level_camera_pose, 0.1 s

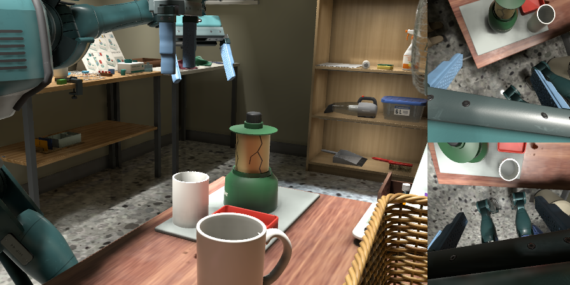R -53 60 755, 0 100 0, -20 0 -98, 110. L -17 96 941, 24 87 -43, -88 0 -48, 110. Camera 318, 0 24 97, 100 -2 0
R487515439500600500480500402110 L496524485524587457412500452110

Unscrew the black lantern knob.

R488515439500600500466500406104
